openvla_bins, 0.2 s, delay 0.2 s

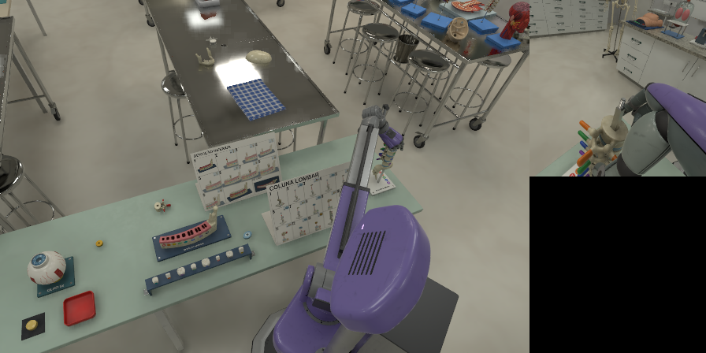R 601 -150 1584, 26 33 91, 74 53 -41, 47, tips 15 1 122, 15 91 122, 6 36 83, -8 30 73, -19 32 67. Base. Camera 1390, 3 -65 -76

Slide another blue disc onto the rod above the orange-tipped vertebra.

121 124 110 128 127 128 120 128 129 128 128 127 128 128 128 128 128 128 129 128 128 129 128 128 128
